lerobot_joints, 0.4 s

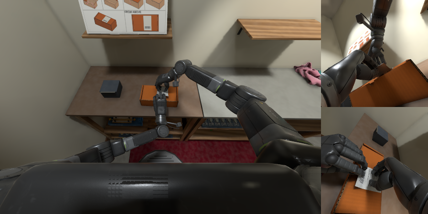R joints 63 20 -72 69 85 -56 -38, 533 -12 853, 0 0 -100, 25 97 0, 18, tips 15 31 124, 21 63 125, 4 64 126, -12 64 122, -28 66 110. L joints 20 9 -71 80 90 73 -71, 478 -12 860, 94 4 -34, -34 -1 -94, 0, tips 16 -44 123, 21 -55 126, 4 -57 126, -13 -51 122, -28 -52 109. Torso joints 334. Base. Head 0 58. Camera 68 -1 1410, 51 0 -86, 0 -100 0
{"right_j1.pos": 63.1, "right_j2.pos": 20.0, "right_j3.pos": -72.2, "right_j4.pos": 68.5, "right_j5.pos": 84.7, "right_j6.pos": -56.2, "right_j7.pos": -37.8, "right_grip.pos": 18, "right_thumb_x.pos": 15.1, "right_thumb_y.pos": 30.9, "right_thumb_z.pos": 124.3, "right_index_x.pos": 21.1, "right_index_y.pos": 63.3, "right_index_z.pos": 125.2, "right_middle_x.pos": 4.1, "right_middle_y.pos": 63.7, "right_middle_z.pos": 125.6, "right_ring_x.pos": -12.5, "right_ring_y.pos": 63.9, "right_ring_z.pos": 121.6, "right_little_x.pos": -27.7, "right_little_y.pos": 66.2, "right_little_z.pos": 109.6, "left_j1.pos": 20.5, "left_j2.pos": 9.5, "left_j3.pos": -71.4, "left_j4.pos": 79.8, "left_j5.pos": 89.8, "left_j6.pos": 72.8, "left_j7.pos": -71.4, "left_grip.pos": 0, "left_thumb_x.pos": 15.7, "left_thumb_y.pos": -44.1, "left_thumb_z.pos": 123.0, "left_index_x.pos": 21.0, "left_index_y.pos": -54.7, "left_index_z.pos": 125.5, "left_middle_x.pos": 3.6, "left_middle_y.pos": -56.6, "left_middle_z.pos": 126.1, "left_ring_x.pos": -12.8, "left_ring_y.pos": -50.7, "left_ring_z.pos": 121.8, "left_little_x.pos": -27.6, "left_little_y.pos": -52.4, "left_little_z.pos": 109.4, "t1.pos": 333.8, "forward.pos": 0.0, "left.pos": 0.0, "turn_left.pos": 0.0, "pan.pos": 0.0, "tilt.pos": 58.1}

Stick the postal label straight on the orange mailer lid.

{"right_j1.pos": 62.2, "right_j2.pos": 19.3, "right_j3.pos": -72.1, "right_j4.pos": 67.0, "right_j5.pos": 84.7, "right_j6.pos": -55.5, "right_j7.pos": -39.1, "right_grip.pos": 20, "right_thumb_x.pos": 14.4, "right_thumb_y.pos": 30.4, "right_thumb_z.pos": 125.0, "right_index_x.pos": 21.2, "right_index_y.pos": 63.7, "right_index_z.pos": 125.8, "right_middle_x.pos": 4.1, "right_middle_y.pos": 63.5, "right_middle_z.pos": 125.6, "right_ring_x.pos": -12.5, "right_ring_y.pos": 64.1, "right_ring_z.pos": 121.6, "right_little_x.pos": -27.8, "right_little_y.pos": 66.1, "right_little_z.pos": 109.6, "left_j1.pos": 20.5, "left_j2.pos": 9.5, "left_j3.pos": -71.4, "left_j4.pos": 79.7, "left_j5.pos": 89.8, "left_j6.pos": 72.8, "left_j7.pos": -71.4, "left_grip.pos": 1, "left_thumb_x.pos": 16.1, "left_thumb_y.pos": -52.3, "left_thumb_z.pos": 119.9, "left_index_x.pos": 20.7, "left_index_y.pos": -48.7, "left_index_z.pos": 123.1, "left_middle_x.pos": 3.8, "left_middle_y.pos": -54.4, "left_middle_z.pos": 125.3, "left_ring_x.pos": -11.9, "left_ring_y.pos": -48.2, "left_ring_z.pos": 121.1, "left_little_x.pos": -27.6, "left_little_y.pos": -51.9, "left_little_z.pos": 109.4, "t1.pos": 333.6, "forward.pos": 0.0, "left.pos": 0.0, "turn_left.pos": 0.0, "pan.pos": 0.0, "tilt.pos": 58.0}
